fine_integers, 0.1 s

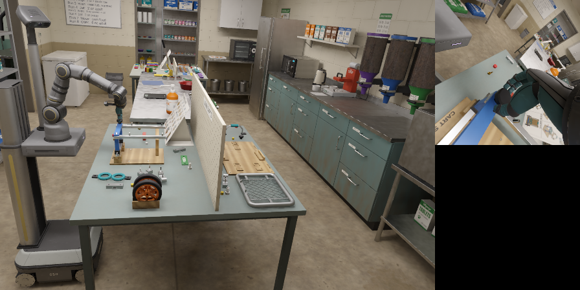R 417 -7 208, 1 -1 -100, -8 100 -1, 39, tips 13 13 105, 18 65 105, 3 65 105. Base. Camera 633 -1858 831, 19 90 -38, 98 -18 8
41653,-749,20781,-1318,31284,-184,3901,1296,1346,10460,1784,6512,10547,313,6500,10527,0,0,0

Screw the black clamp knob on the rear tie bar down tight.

41565,-774,20781,-10678,29477,-57,3942,1316,1270,10462,1781,6532,10549,315,6507,10523,-3,-7,0
